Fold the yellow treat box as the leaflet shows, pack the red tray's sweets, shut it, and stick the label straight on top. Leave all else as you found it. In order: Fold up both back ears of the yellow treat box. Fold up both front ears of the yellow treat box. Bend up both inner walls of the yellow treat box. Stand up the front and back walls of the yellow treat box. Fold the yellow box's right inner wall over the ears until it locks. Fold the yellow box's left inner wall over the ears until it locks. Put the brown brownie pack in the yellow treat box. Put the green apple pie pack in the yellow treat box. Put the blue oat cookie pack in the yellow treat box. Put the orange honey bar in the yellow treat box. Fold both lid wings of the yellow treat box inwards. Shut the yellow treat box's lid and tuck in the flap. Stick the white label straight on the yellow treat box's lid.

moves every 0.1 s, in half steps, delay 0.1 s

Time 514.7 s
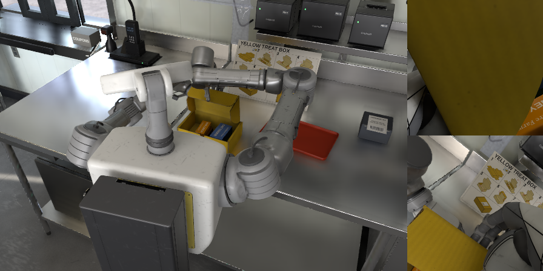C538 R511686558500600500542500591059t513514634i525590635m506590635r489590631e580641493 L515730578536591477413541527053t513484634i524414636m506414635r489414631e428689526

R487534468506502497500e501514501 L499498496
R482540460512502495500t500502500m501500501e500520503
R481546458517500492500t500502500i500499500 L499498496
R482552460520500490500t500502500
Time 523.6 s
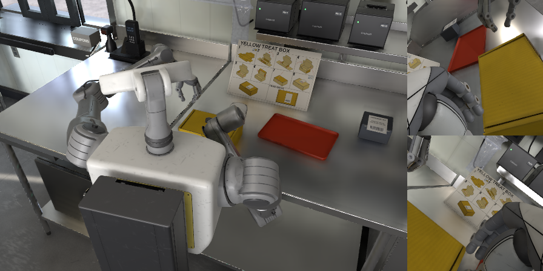C538 R539707535508593535524464590021t515532634i525569636m506570635r489570632e557738452 L486706579500600500401500511030t515472634i525426635m506427635r489425631e398672527

R618502499497490503500t500501500i500499500m500499500
R619502497
R621504496501496501500
R621508493503496500500m500499500
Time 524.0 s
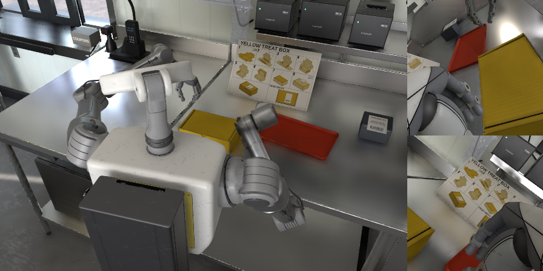C538 R563708535505594533519467592018t516534634i525568636m506569635r489569631e575736444 L486706579500600500401500511030t515472634i525426635m506427635r489425631e398672527

R621508490504496499500t500499500
R619506489506500500500
R618506487507500499500
R618506487509500498500
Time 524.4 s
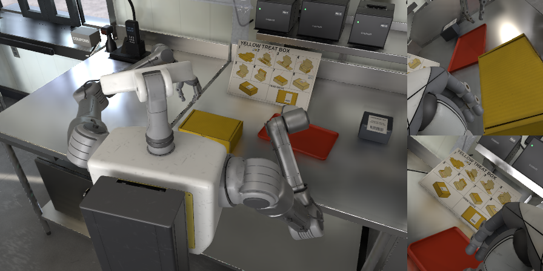C538 R587710534503593536517464592019t516533634i525568636m506568635r489569631e588734433 L486706579500600500401500511030t515472634i525426635m506427635r489425631e398672527

R620506486510502496500
R617506486513504496500
R617506486516506497500
R615508487520508495500
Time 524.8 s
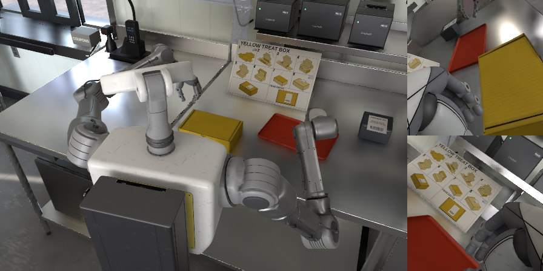C538 R612711532505590542517457589019t516533634i525568636m506568635r489569631e596732422 L486706579500600500401500511030t515472634i525426635m506427635r489425631e398672527

R615508487523510493500
R615512490524510491500
R614516491526512490500
R612520493529514490500
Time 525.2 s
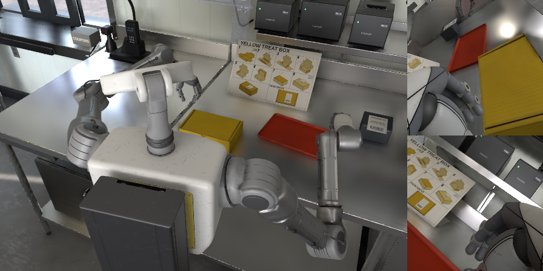C538 R636713530512582555520443580019t516533634i525568636m506568635r489569631e599731413 L486706579500600500401500511030t515472634i525426635m506427635r489425631e398672527

R612524493530514489500
R611524494530516489500
R609526495532518487500
R609528498533518486500
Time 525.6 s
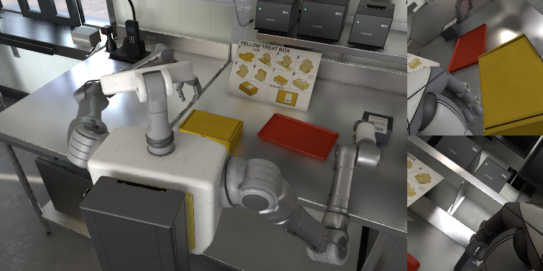C538 R660717530523568569523427564019t516533634i525568636m506568635r489569631e599732410 L486706579500600500401500511030t515472634i525426635m506427635r489425631e398672527

R603526498530516486500
R565516497520512490500
R523506498
hold
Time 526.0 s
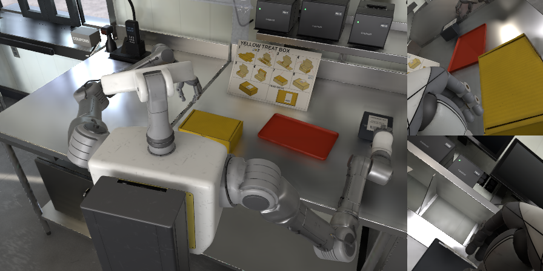C538 R679721529535553577522415548019t516533634i525568636m506568635r489569631e604728409 L487706579500600500401500511030t515472634i525426635m506427635r489425631e398672527

hold
hold
hold
R496498501
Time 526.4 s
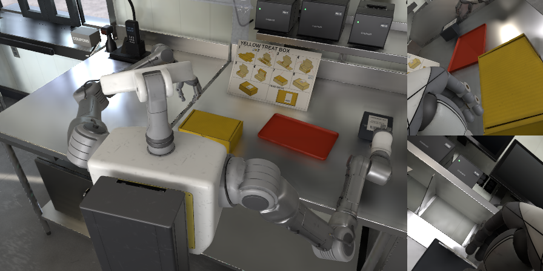C538 R678721530535553577522415548019t516533634i525568636m506568635r489569631e603728410 L486706579500600500401500511030t515472634i525426635m506427635r489425631e398672527

R494498503
hold
hold
hold
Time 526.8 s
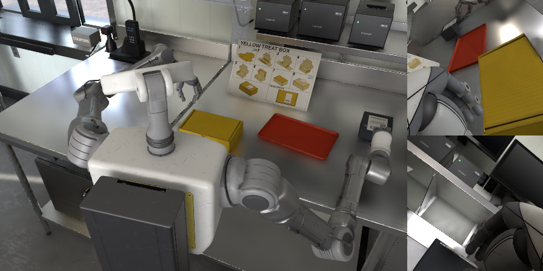C538 R678722530535553577522415548019t516533634i525568636m506568635r489569631e603729410 L487706579500600500401500511030t515472634i525426635m506427635r489425631e398672527

R501488507493500504500
R503478516487500506500e496496544
R506472522483500508500
R506476519483500508500
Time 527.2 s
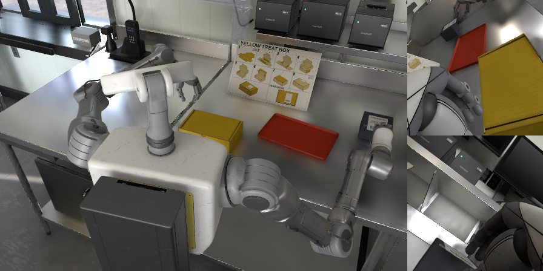C538 R678720532533558574524419553019t516533634i525568636m506568635r489569631e602728414 L487706579500600500401500511030t515472634i525426635m506427635r489425631e398672527

R505482509488502505500
hold
hold
hold
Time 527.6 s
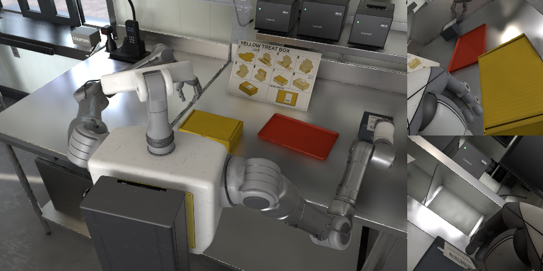C538 R680718534532564570527424558019t516533634i525568636m506568635r489569631e603727420 L487706579500600500401500511030t515472634i525426635m506427635r489425631e398672527

hold
hold
hold
R497496497
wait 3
R491506508501490499500
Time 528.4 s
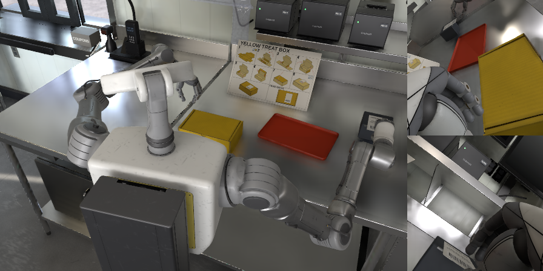C538 R679717534532564570527423558019t516533634i525568636m506568635r489569631e603727419 L487706579500600500401500511030t515472634i525426635m506427635r489425631e398672527

R484514518501482499500
R481520520501478499500
R482518519503478500500
R491512519
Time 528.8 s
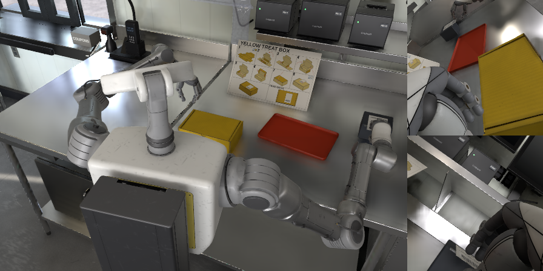C538 R677721538524563574519423560019t516533634i525568636m506568635r489569631e609721415 L487706579500600500401500511030t515472634i525426635m506427635r489425631e398672527

R500504521500494500500
R501498528
R503492527
R501496516
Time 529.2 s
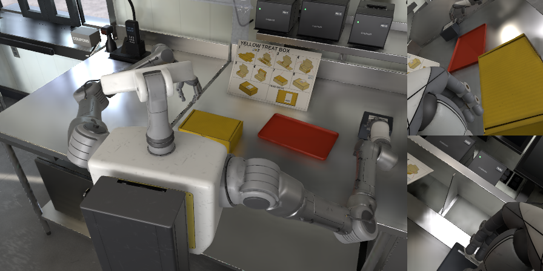C538 R677722543521563575517422561019t516533634i525568636m506568635r489569631e616713415 L487706579500600500401500511030t515472634i525426635m506427635r489425631e398672527

R500496503
hold
hold
hold
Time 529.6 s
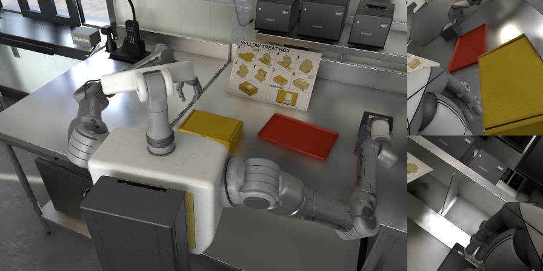C538 R678722544521563575517422561019t516533634i525568636m506568635r489569631e617711417 L487706579500600500401500511030t515472634i525426635m506427635r489425631e398672527

hold
R496496501
R494496500
hold
hold
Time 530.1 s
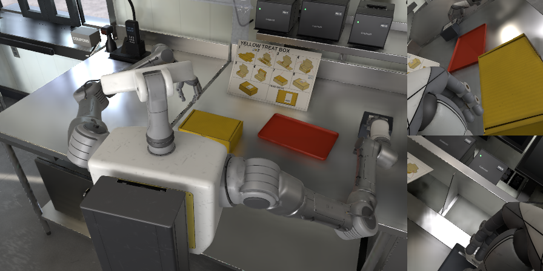C538 R677722545521563575517422561019t516533634i525568636m506568635r489569631e617711417 L487706579500600500401500511030t515472634i525426635m506427635r489425631e398672527

hold
Rt501503500i500496500m500497500r500496500
Rt501505500i500494500m500495500r500495500
Ri500494500r500494500
Rt501504500i500494500m500495500r500494500
Rt501504500i500494499m500495500r500494500
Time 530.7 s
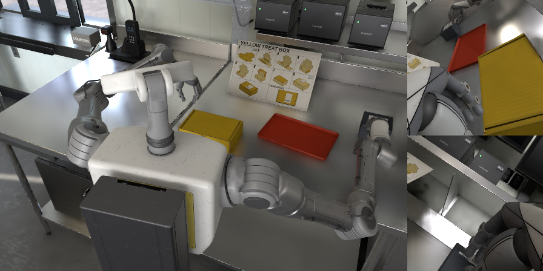C538 R677722545521563575517422561011t516537634i525563636m506564635r489565632e617711417 L487706579500600500401500511030t515472634i525426635m506427635r489425631e398672527

Rt501504500i500499499m500495500r500494500
Rt501504500m500500499r500494500
Rt500501499i500497499m500498499r500495500
Rt500504498i500495499
